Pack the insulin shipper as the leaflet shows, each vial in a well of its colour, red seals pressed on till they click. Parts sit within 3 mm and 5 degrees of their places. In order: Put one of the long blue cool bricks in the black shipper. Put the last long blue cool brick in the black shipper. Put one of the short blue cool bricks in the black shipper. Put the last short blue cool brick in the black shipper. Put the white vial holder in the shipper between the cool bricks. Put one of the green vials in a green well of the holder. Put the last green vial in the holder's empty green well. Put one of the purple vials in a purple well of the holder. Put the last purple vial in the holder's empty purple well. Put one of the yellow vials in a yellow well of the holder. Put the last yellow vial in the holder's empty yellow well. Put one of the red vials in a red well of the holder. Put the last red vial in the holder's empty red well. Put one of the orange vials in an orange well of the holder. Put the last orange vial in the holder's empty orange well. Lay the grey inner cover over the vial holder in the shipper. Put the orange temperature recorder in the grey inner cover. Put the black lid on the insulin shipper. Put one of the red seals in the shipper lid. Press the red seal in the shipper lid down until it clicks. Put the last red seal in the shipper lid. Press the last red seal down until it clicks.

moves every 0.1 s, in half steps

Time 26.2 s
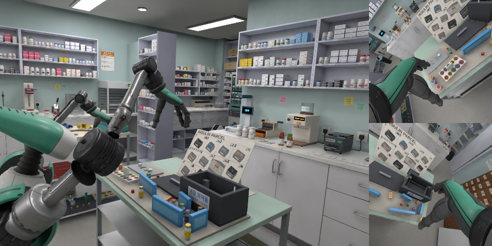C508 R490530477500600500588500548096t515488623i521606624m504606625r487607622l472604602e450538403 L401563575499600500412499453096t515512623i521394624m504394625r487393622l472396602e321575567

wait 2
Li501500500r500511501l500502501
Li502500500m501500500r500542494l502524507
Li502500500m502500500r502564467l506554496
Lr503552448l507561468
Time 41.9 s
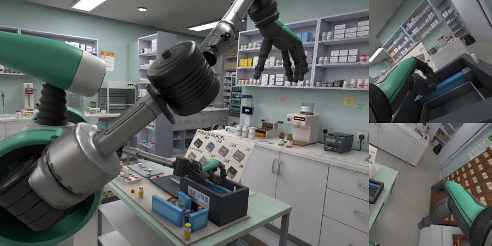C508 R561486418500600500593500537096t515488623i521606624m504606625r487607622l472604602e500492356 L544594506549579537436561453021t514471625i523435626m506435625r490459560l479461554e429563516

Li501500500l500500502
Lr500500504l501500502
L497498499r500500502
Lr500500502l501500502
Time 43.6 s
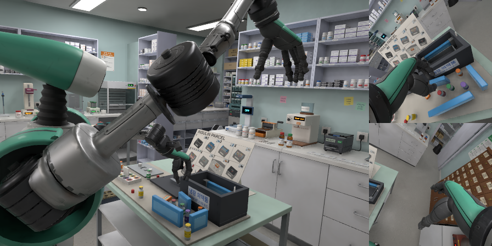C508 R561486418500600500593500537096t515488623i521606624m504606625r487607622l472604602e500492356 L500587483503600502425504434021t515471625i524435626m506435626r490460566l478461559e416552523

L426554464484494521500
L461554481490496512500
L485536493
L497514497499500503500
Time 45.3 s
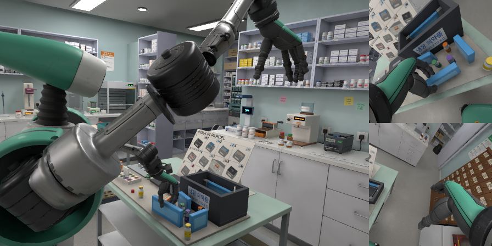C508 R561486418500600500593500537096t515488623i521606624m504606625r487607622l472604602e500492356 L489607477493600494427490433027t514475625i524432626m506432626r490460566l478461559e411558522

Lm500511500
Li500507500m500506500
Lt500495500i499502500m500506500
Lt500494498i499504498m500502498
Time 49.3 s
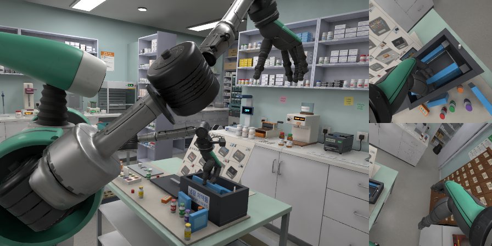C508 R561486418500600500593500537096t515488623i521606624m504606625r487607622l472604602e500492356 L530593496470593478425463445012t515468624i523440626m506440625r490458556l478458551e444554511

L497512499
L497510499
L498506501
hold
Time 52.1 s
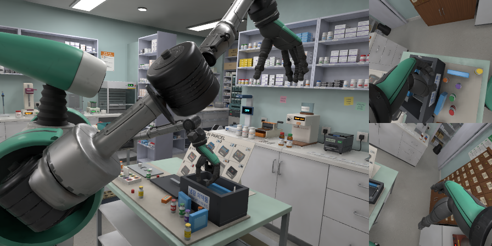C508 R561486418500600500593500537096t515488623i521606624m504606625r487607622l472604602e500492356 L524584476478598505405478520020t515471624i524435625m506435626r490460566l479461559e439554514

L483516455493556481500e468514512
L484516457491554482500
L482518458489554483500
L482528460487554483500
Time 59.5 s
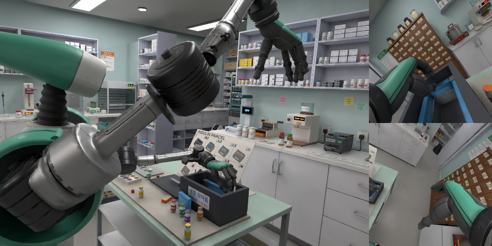C508 R561486418500600500593500537096t515488623i521606624m504606625r487607622l472604602e500492356 L549593483536579451453561564019t515470624i524435625m507436625r490460562l478461555e443574503

L496442506521500516500l501501503e502452527
L497442503517500511500r500500502
L498458501r500500502
L498478501501500502500r500500502l500499501
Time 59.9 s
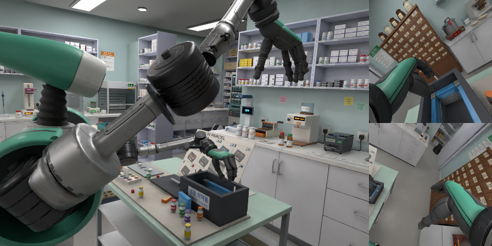C508 R561486418500600500593500537096t515488623i521606624m504606625r487607622l472604602e500492356 L548583484530587460449550570020t515470624i524435625m507435625r490460564l479462558e444566507

L500492500r500500502
Ll500499501
hold
Lt500501500
Lt500505502i500494502m499503498
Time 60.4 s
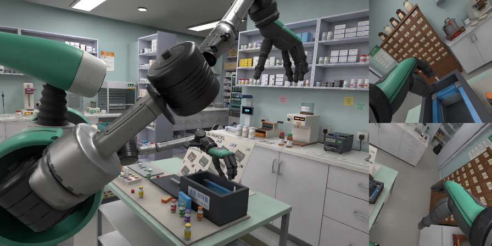C508 R561486418500600500593500537096t515488623i521606624m504606625r487607622l472604602e500492356 L548582484529587460448550570020t515470624i524435625m507435625r490460566l479461559e444566507

Lt500517503i498480503m498515486
Lt500531502i497468501m499522467
Lt500535498i494467497m500518460
Lt500526496i494478495m501507469
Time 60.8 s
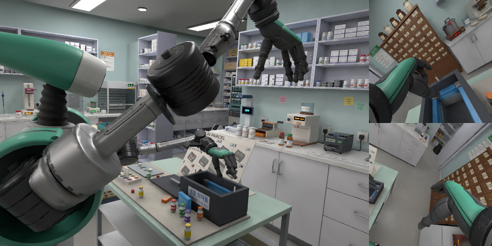C508 R561486418500600500593500537096t515488623i521606624m504606625r487607622l472604602e500492356 L548582484529587460448550570053t515499626i520404627m505457593r490460566l479461559e444566507

Li495490497
Lm501500494
Lm500499496
L498498501t500497501i499503501m500499496
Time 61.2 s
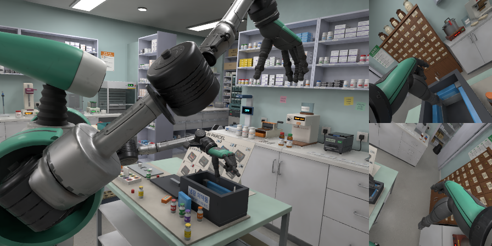C508 R561486418500600500593500537096t515488623i521606624m504606625r487607622l472604602e500492356 L548582484529587460448550570070t515512623i516395624m506458577r490460566l479461559e444566507

L482494503510500498500
L458490507521500494500
L430484514535498491500
L408482516546498487500
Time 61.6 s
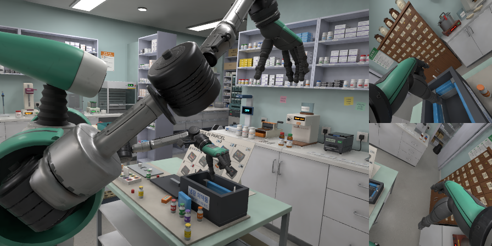C508 R561486418500600500593500537096t515488623i521606624m504606625r487607622l472604602e500492356 L540580487533591474450540576066t515509624i515398625m506457574r490460566l479461559e434566513

L395482516552500485500
L395486516554500484500
L395506516551498483500e372444534
L399528515549500482500
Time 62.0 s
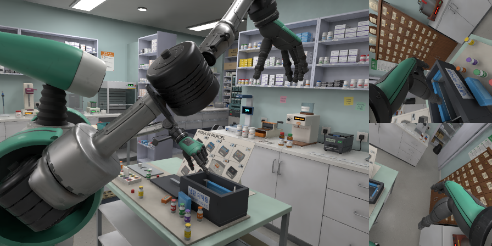C508 R561486418500600500593500537096t515488623i521606624m504606625r487607622l472604602e500492356 L518579492545589511452514586066t515509624i515398625m506457574r490460566l479461559e407557522

L423562510537502486500
L453594505523502493500
L480594503510500498500
L496572501
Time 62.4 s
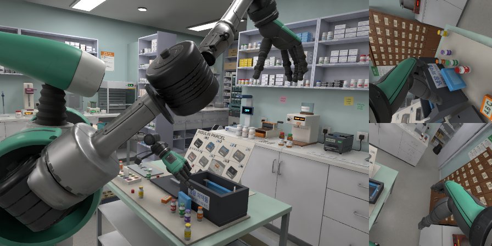C508 R560486418500600500593500537096t515488623i521606624m504606625r487607622l472604602e500492356 L506595494551581528453500588066t515509624i515398625m506457574r490460566l479461559e391550523

L500540500500500500500
L500514500
L498500501
hold
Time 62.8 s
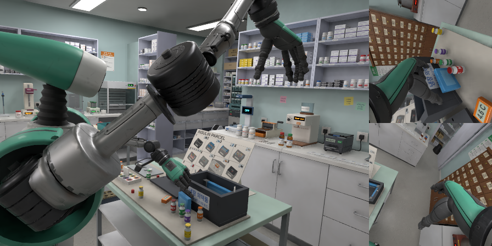C508 R561486418500600500593500537096t515488623i521606624m504606625r487607622l472604602e500492356 L506601494551581528452500588066t515509624i515398625m506457574r490460566l479461559e391551523

L500500500
L500516500
L498534501
L498536501
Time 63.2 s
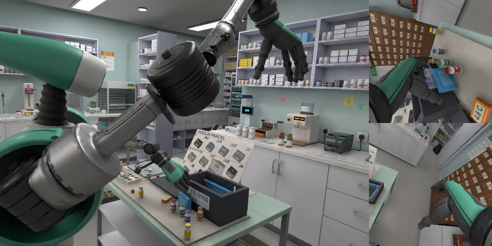C508 R561486418500600500593500537096t515488623i521606624m504606625r487607622l472604602e500492356 L506604494551581528452500588066t515509624i515398625m506457574r490460566l479461559e391552523

L498530501
L500518500
hold
hold
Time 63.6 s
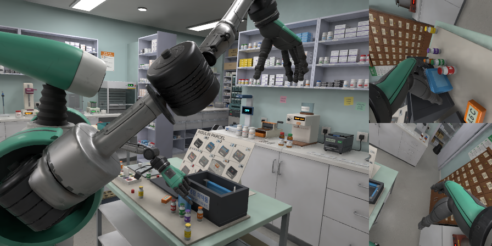C508 R561486418500600500593500537096t515488623i521606624m504606625r487607622l472604602e500492356 L506608494551581528452500588066t515509624i515398625m506457574r490460566l479461559e392553522

hold
Lt500495500i500504500
Lt500494500i500505500
Li500505500
Lt500495500i500505500
Lt500494500i500506500
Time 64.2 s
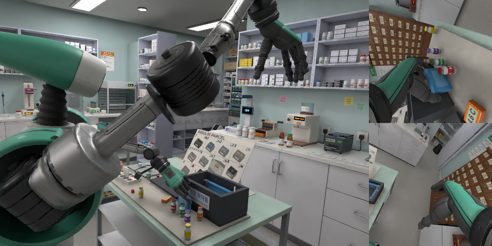C508 R561486418500600500593500537096t515488623i521606624m504606625r487607622l472604602e500492356 L506608494551581528452500588055t515501624i515406625m506457574r490460566l479461559e392553522

Lt500494500i500506500
Lt500497500i500501500
Lt500490501i500510501m500500499r500500499l500500499
Lt500479500i501521500m500500497r500500497l500500497
Lt501468498i502532498l501500497
Lm500500497r500500497
Lt502468497i502532497m500500497r500500497l501499498
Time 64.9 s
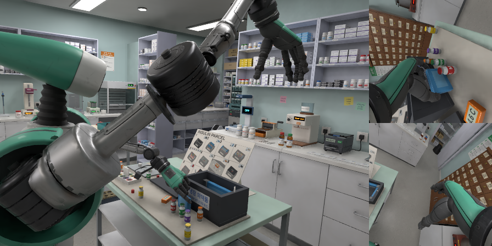C508 R561486418500600500593500537096t515488623i521606624m504606625r487607622l472604602e500492356 L506608494551581528452500588050t515498624i515409625m506457571r490460563l479461557e392553522

L500494500m500500497l501499498
L500482500m500500497r500500497l500500498
L498458501m500500497r500499497l500500498
L492428501500504500500
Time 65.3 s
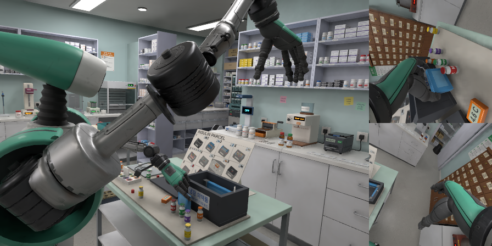C508 R561486418500600500593500537096t515488623i521606624m504606625r487607622l472604602e500492356 L506604495551581528452500588049t516497624i514409625m506457567r490460560l479460554e391552523

L477412507500514500500t501468497m500500497r500499497l500499498
L453422518500528500500
L436446524500538500500
L432476528500544500500t500468497m500499498r500499499l500499499
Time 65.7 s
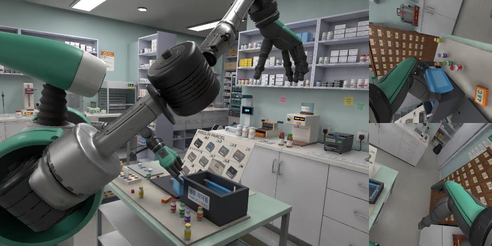C508 R561486418500600500593500537096t515488623i521606624m504606625r487607622l472604602e500492356 L497589498555581518469500595049t516497624i514409625m506457565r490459557l478459552e383538522

L430498531500544500500
L430514531498544501500
L430528531499544503500m500499499r500499499
L433546527501544502500
